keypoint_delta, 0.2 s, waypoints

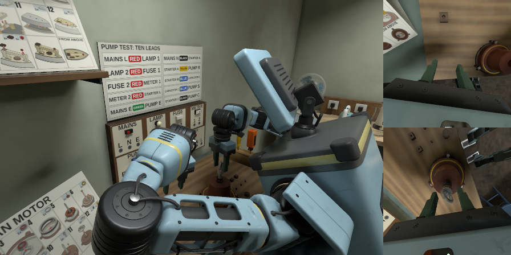R 126 444 781, 1 100 0, 56 0 -83, 47. L -58 432 611, -14 97 21, 84 0 54, 46. Base. Camera 651, 0 33 94, 100 -1 0

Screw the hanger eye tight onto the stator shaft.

R500499500526499461474500539 L500500500 B499500500
